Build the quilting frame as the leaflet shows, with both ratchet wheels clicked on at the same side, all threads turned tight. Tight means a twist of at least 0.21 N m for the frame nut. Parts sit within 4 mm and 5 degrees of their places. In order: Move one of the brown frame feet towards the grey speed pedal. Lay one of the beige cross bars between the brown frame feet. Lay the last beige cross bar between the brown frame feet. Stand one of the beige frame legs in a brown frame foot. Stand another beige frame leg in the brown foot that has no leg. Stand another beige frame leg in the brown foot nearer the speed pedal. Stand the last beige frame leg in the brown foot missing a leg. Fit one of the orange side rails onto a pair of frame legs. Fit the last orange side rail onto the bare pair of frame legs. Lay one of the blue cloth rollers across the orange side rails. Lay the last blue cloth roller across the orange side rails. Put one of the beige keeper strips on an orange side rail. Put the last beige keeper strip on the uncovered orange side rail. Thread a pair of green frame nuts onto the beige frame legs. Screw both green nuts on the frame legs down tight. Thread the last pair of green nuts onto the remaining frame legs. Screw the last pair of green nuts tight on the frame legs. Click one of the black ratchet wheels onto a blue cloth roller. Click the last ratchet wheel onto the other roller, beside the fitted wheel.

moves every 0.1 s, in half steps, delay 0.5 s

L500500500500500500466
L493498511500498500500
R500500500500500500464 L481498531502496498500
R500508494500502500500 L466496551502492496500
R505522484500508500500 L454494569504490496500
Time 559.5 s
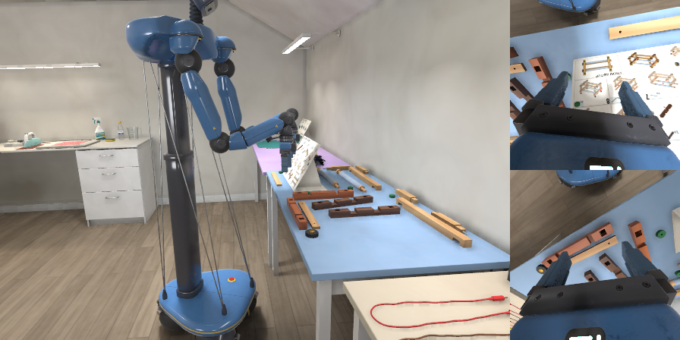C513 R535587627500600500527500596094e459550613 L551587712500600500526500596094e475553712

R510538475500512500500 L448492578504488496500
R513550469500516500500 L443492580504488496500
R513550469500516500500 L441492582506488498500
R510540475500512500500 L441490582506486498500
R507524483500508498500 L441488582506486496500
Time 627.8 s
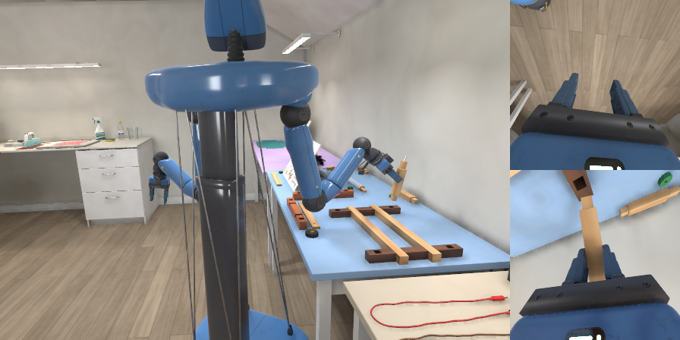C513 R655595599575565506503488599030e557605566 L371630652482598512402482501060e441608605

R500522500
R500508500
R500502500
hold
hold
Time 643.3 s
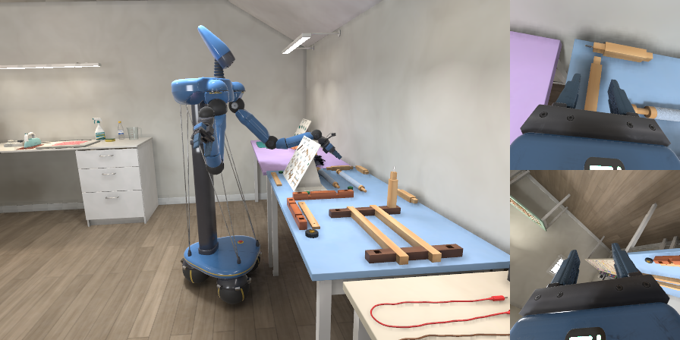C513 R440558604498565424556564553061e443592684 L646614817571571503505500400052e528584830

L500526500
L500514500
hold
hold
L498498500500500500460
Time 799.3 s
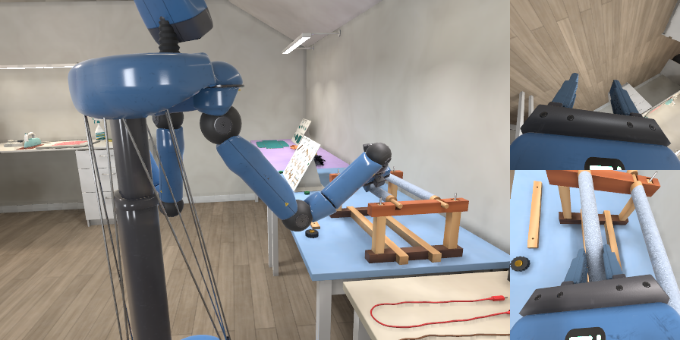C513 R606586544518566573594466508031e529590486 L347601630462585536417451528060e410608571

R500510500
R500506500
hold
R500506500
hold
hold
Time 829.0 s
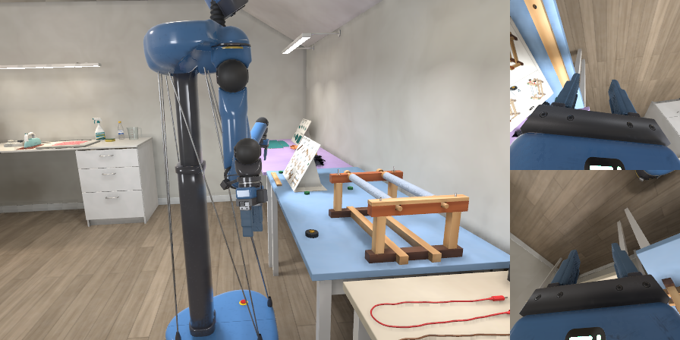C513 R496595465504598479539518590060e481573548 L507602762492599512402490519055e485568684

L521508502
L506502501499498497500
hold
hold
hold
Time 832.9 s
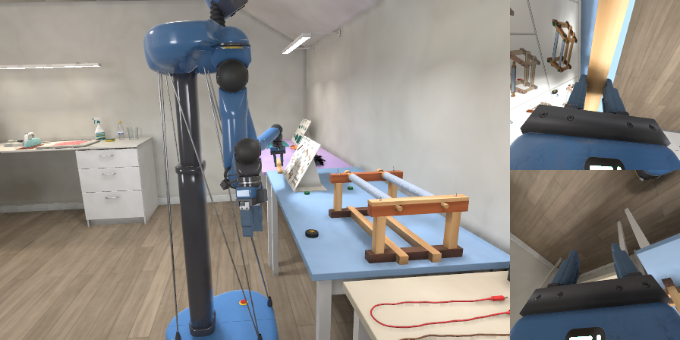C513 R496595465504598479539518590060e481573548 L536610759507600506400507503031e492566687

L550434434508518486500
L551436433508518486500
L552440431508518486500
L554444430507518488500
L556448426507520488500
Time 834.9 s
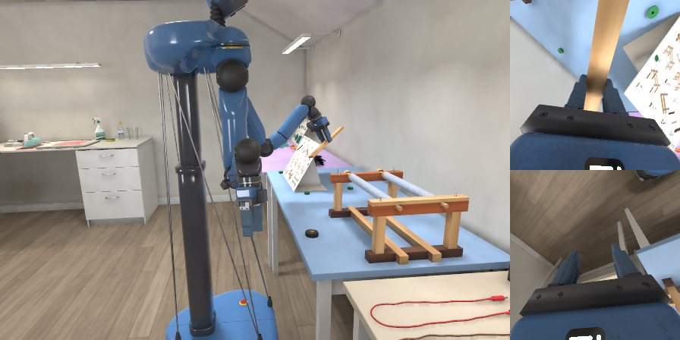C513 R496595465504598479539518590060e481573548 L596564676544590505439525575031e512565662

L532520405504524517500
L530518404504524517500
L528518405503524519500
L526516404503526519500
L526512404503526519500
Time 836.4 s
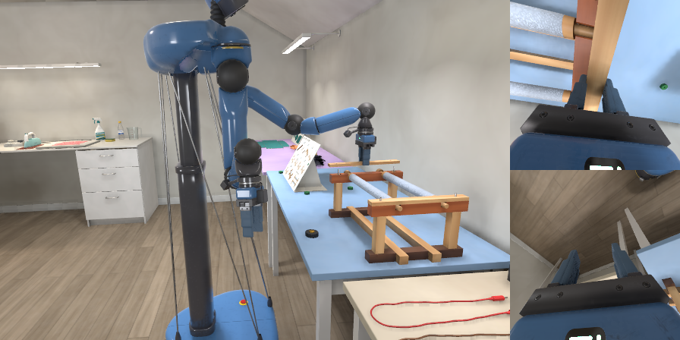C513 R496595465504598479539518590060e481573548 L619579606500600500492500600031e545534632

hold
hold
L501498503
hold
hold
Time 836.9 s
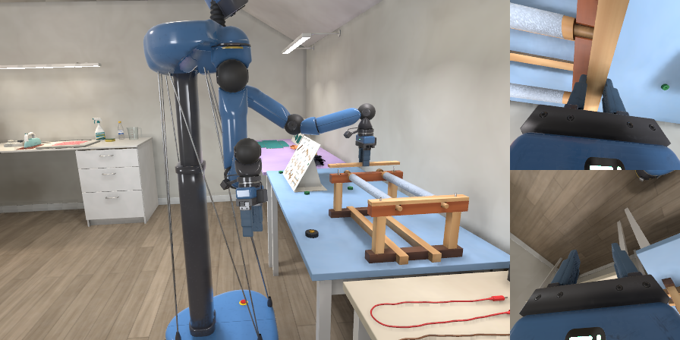C513 R496595465504598479539518590060e481573548 L619580606500600500492500600031e545534632

hold
L500498485
L501498472
L501498468499500502500
L500498470
L502498481
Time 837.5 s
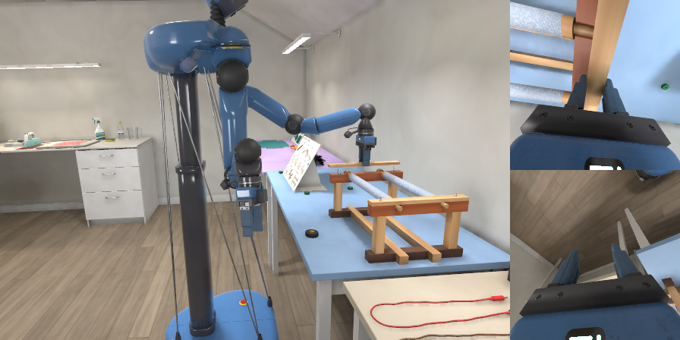C513 R496595465504598479539518590060e481573548 L620580606500600500492500600031e545534632

L499500493
L498504499
L499510502
L499514502
L498514499
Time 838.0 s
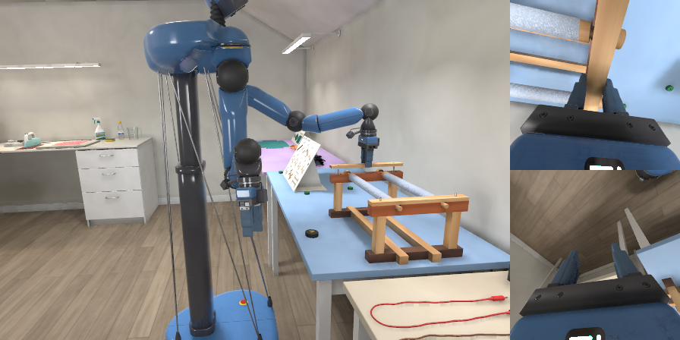C513 R496595465504598479539518590060e481573548 L620580599499600500492500600031e546530628

hold
L500500500
hold
hold
L499508502
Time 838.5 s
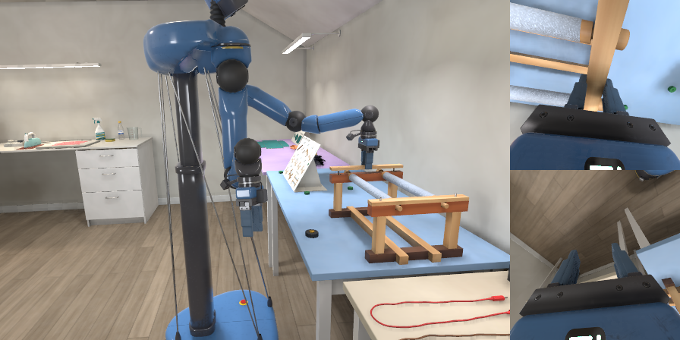C513 R496595465504598479539518590060e481573548 L620582599499600499492500600031e546530628

L499518502
L500518500
L500512500
L500506500
L497506501
hold
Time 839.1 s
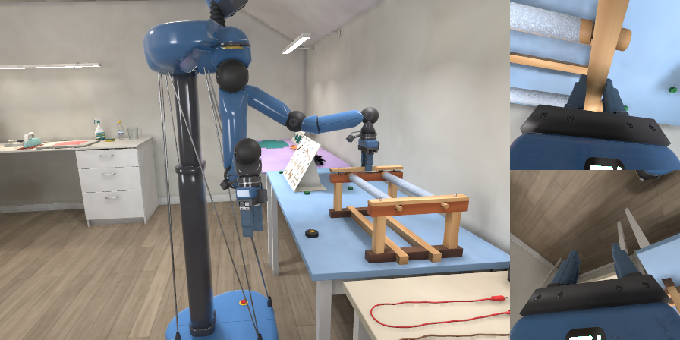C513 R496595465504598479539518590060e481573548 L620584599499600499492500600031e546530628

hold
L498504499501500503521
hold
hold
hold
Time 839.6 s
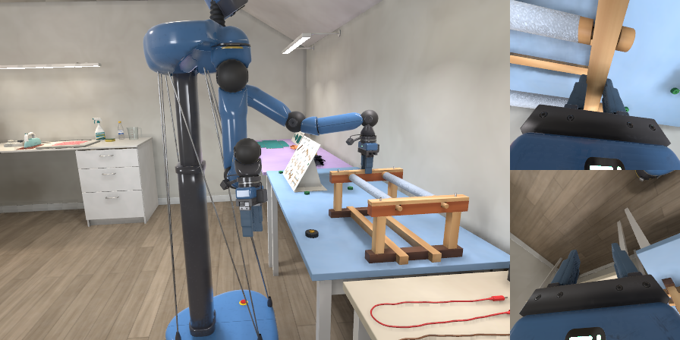C513 R496595465504598479539518590060e481573548 L620586599500600500492500600031e546531628

hold
hold
L499494502
L499476502
L500456504500498500500
L503444523498492499500
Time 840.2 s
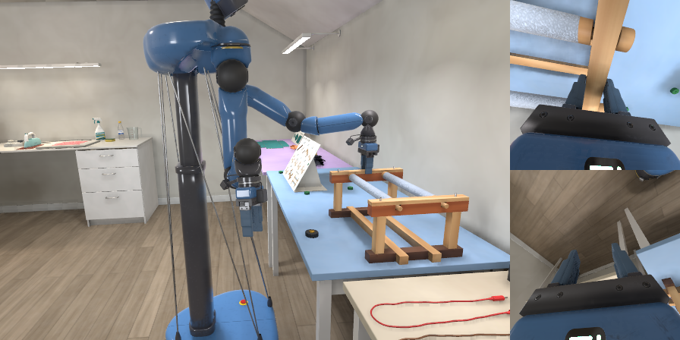C513 R496595465504598479539518590060e481573548 L620587599499600500492500600042e546531628

L505446548497486501500
L510458574499480502500
L512472594499476502500
L509486602499476502500
L508496603500476500500
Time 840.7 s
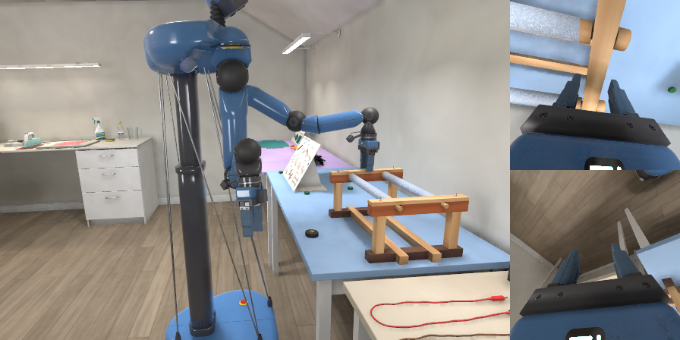C513 R496595465504598479539518590060e481573548 L620582599499600500491500600052e546530628

L505502605500478500500
L503504604500478500500
L501506603500478500500
L500508602500480500500
L500508602500480500500
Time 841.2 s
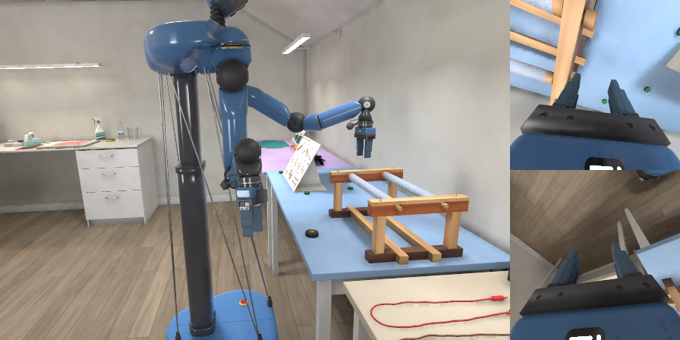C513 R496595465504598479539518590060e481573548 L622572620498600498473501596052e548533639

L499508604500480500500
L496508605500480500500
L495508602501480498500
L493508602501478498500
L491508603501478498500
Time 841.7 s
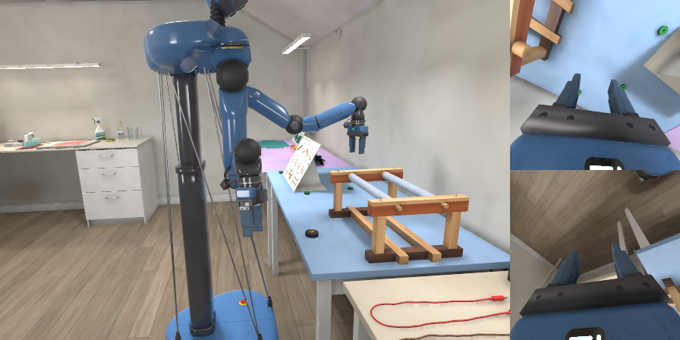C513 R496595465504598479539518590060e481573548 L623573649499600497453502588052e547537653

L491508603499480497500
L489508602499480497500
L490506600501480498500
L488504593501482498500
L490504574501486498500
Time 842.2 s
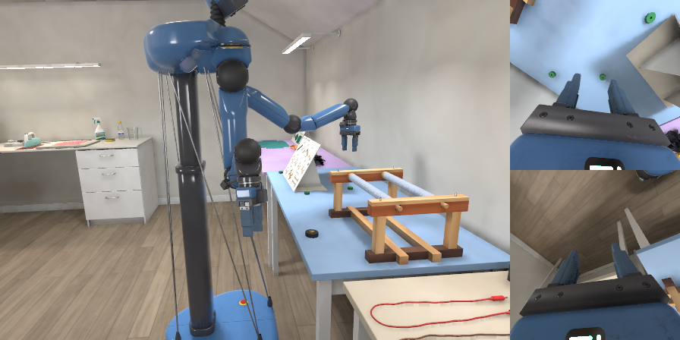C513 R496595465504598479539518590060e481573548 L622576678500600497436503577052e546537668

L490504553501488498500
L494500528
hold
hold
hold
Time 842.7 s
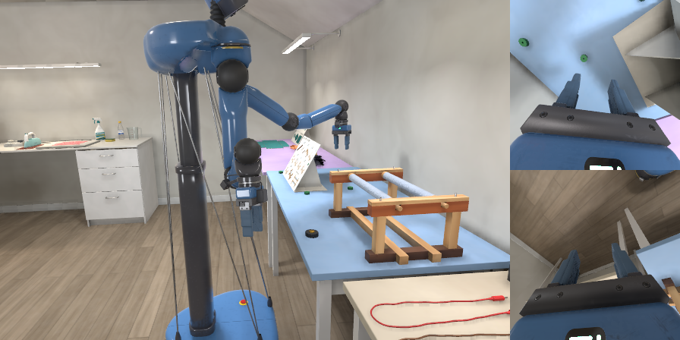C513 R496595465504598479539518590060e481573548 L620578706503600496423504564052e544535681

L500500500
B500501500
B500506500
B500517500
B500529500
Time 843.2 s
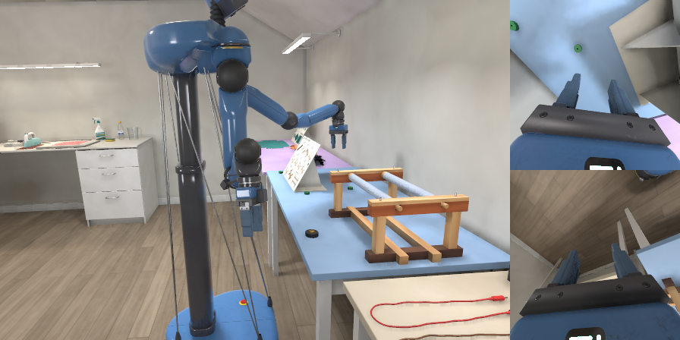C513 R496595465504598479539518590060e481573548 L618578713504600497420505560052e543534685

B500539499
B500547499
B500552500
B500553500
B500551499
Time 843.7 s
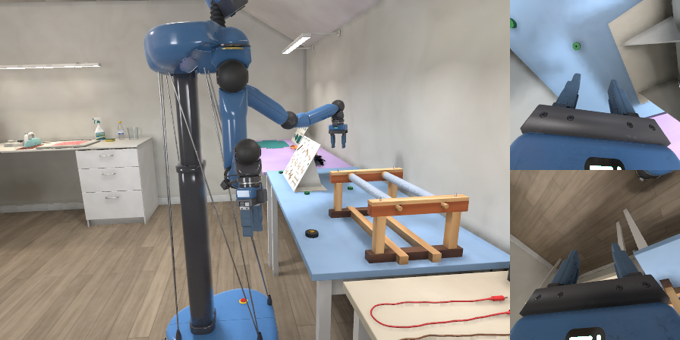C513 R495596469504598479539518591060e480573551 L618578716504600498420504560052e543534688

B500547499
B500541500
B500532500
B500522500
B500510500
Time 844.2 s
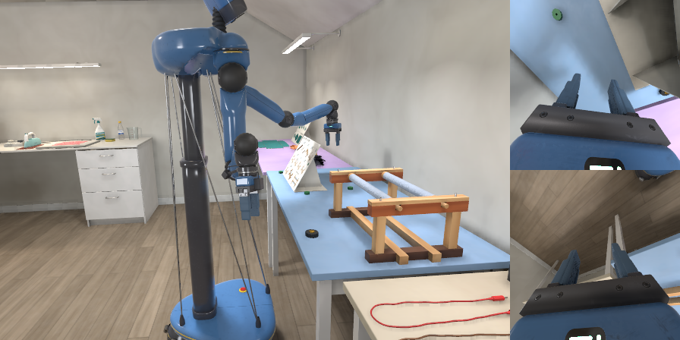C513 R494594498504598478539519590060e479573577 L617579745504600497420505560052e542534714

hold
hold
L494498515500496500500 B500501500
L486502548500490500500
L479508580499486497500
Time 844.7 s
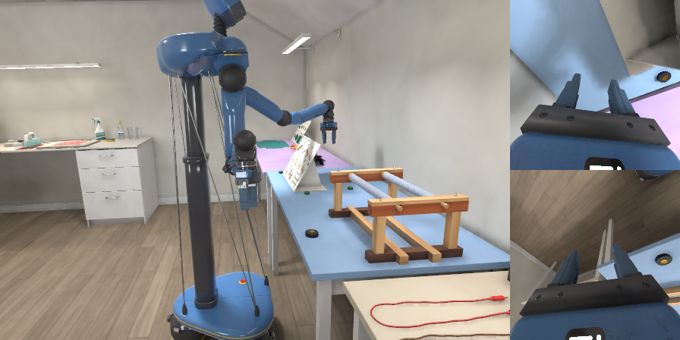C513 R492594516504597478539519590060e478573598 L616579764504600496420505560052e541534734

L474510597499484497500
L467508597499482497500
L463506591501480498500
L459506587501480498500
L452508586502480496500
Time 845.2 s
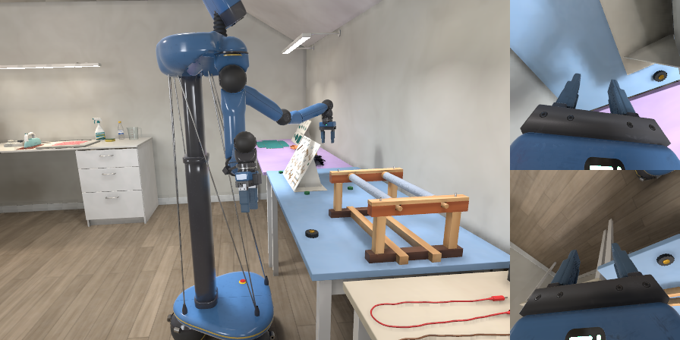C513 R492595515504598479539518590060e478573598 L614579769504600497417505556052e540533737

L441516583501476498500
L431522575500474500500
L420526560499474502500
L413530541499472502500
L408536522499472502500
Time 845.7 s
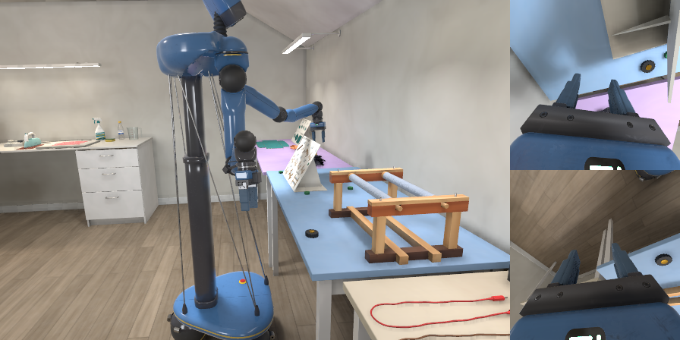C513 R492595515504598479539518590060e478573599 L604581796507600497409507540052e536530751

L407542510498472504500
L409550500498470504500
L413554491500470504500
L415558485500472504500
L418560483499472506500
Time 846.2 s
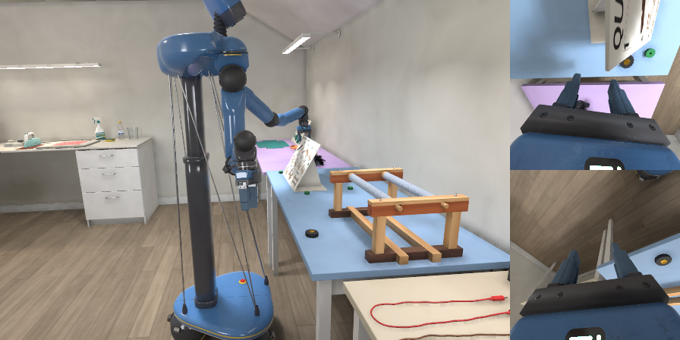C513 R492595516504598478539518590060e478573599 L583589813507600498401507515052e524537757

L422560480501472507500
L427554478502474505500
L441542479500480504500
L458530486501486503500
L479516493499492502500
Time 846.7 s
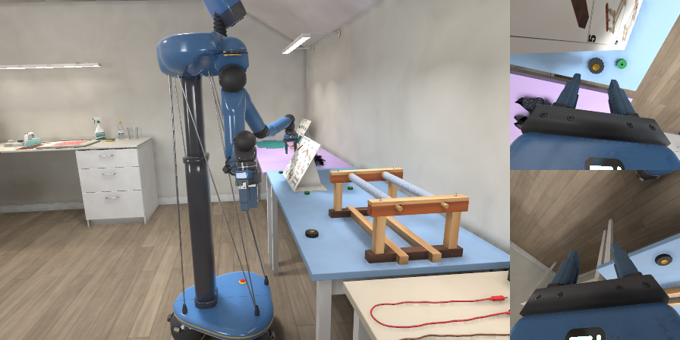C513 R492595516504598479539518590060e477573599 L558603811504600499401504487052e507554750

L493506497
hold
hold
hold
hold
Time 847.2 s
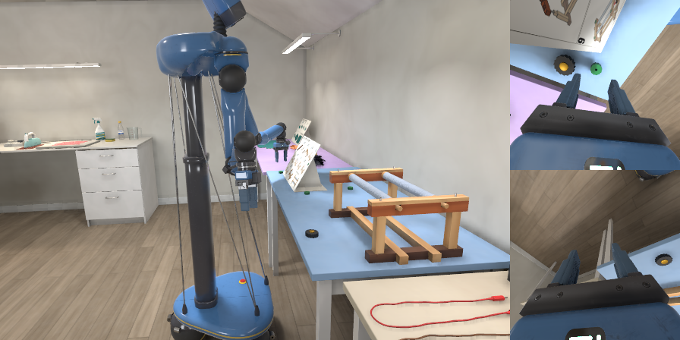C513 R492595516504598479539518590060e478573599 L542615806500600501405500468052e496563741

hold
hold
L501500498
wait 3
L501520503
L500540504
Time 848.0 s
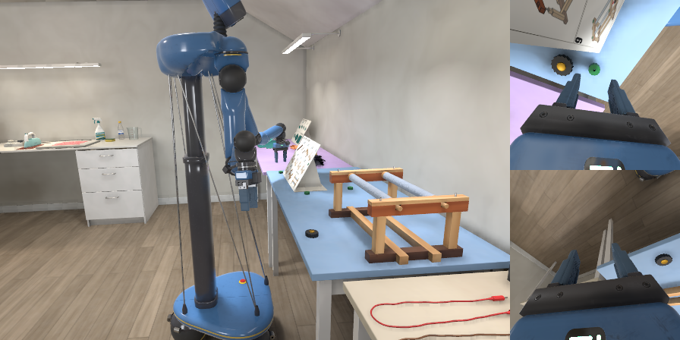C513 R492595516504598479539518590060e478573599 L542615806500600500405500468052e496563741

L500550504
L499554502
L500552500
L500544500
L500534500
L498526499
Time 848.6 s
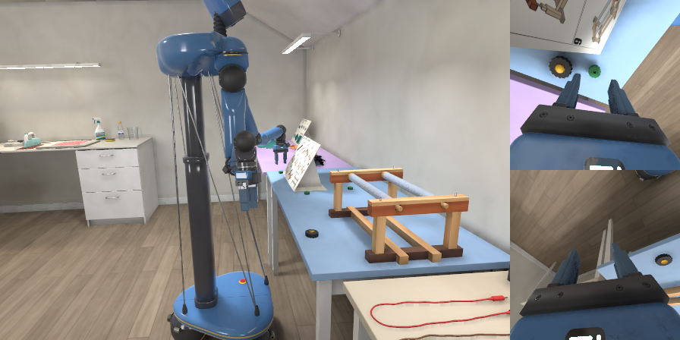C513 R492595516504598479539518590060e478573599 L542620806500600500405500468052e496563741

L500514500
L500504500
hold
L500500500502500501460
L500498500502500501460
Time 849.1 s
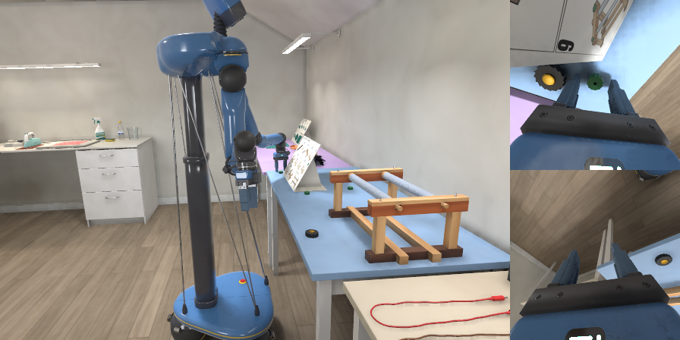C513 R492595516504598479539518590060e478573599 L542633806500600500405500468052e496563742

L500498500500500500460
hold
L500500500500500500460
L500500500500500500466
hold
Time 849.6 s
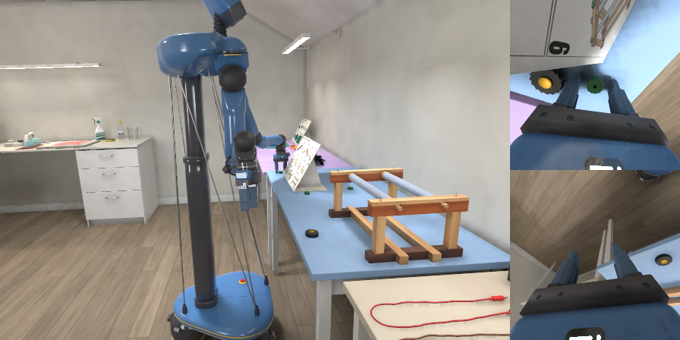C513 R492595516504598479539518590060e478573599 L542635806500600501405500468052e496563742

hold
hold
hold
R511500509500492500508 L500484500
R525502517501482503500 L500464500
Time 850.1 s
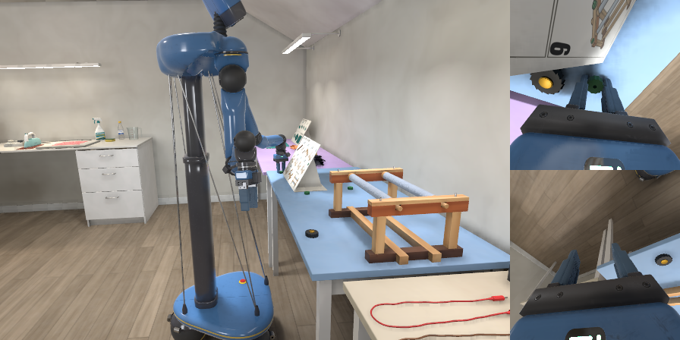C513 R492595516504598479539518590060e478573599 L542635806500600501405500468028e496563742

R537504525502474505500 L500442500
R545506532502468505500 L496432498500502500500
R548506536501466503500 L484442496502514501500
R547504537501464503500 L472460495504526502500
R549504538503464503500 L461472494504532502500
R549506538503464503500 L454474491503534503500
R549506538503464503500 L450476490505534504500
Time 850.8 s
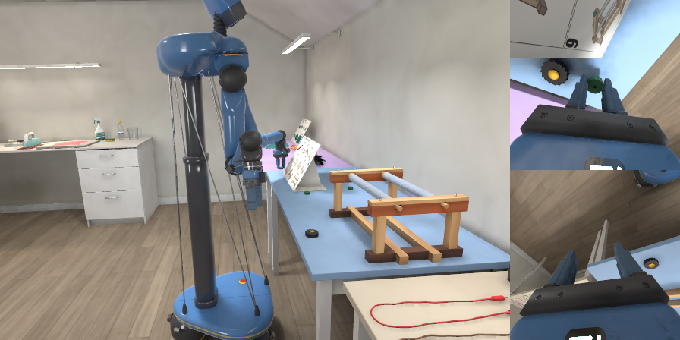C513 R499595520504598480524518595068e477573600 L542625806500600501405500468029e496563741

R548506540503464503500 L446478490505534504500
R546506539503464503500 L442478488505534504500
R546506541501464503500 L440478488505534504500
R545506543501462503500 L441480486505534504500
R545506543502462505500 L439480485505534504500
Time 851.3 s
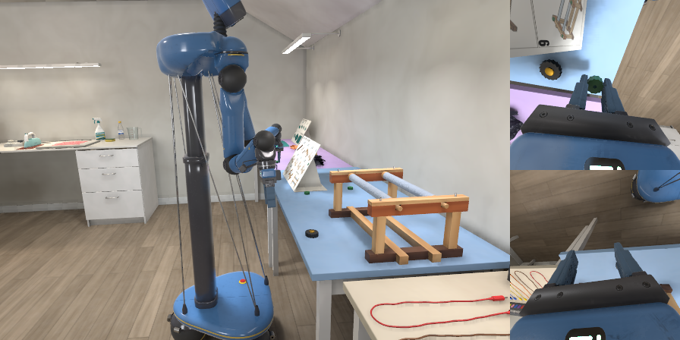C513 R512597531507598484489517598068e475573604 L532615804499600505400499494028e490566736

R542508544502464505500 L438478487505536504500
R541508546501464503500 L439478485505536504500
R538508549502464501500 L439478485505534504500
R537506551501464503500 L439478485504534506500
R534506552501464503500 L437478484504534506500
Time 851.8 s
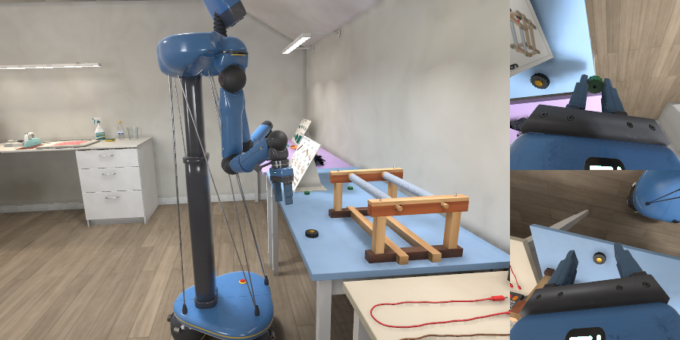C513 R525599542508599488455514588068e473573605 L516609801498599510404496527028e482570727

R532506553501464503500 L438480482505534504500
R529508554503464503500 L440478483505534504500
R527508555503464503500 L440478483506534507500
R526506557501464503500 L442478482506534507500
R525506559502464501500 L446480484505532504500
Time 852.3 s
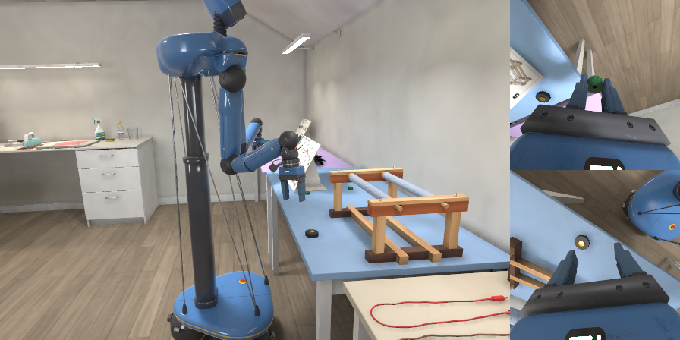C513 R536601556507599491427512567068e471573603 L499603797499599515418490557028e476573718

R522508560502464501500 L455484487505526504500
R520508561501464503500 L469488491503518503500
R520508561499464502500 L484494496501508503500
R522508560500464500500 L496498498
R520508561502464501500
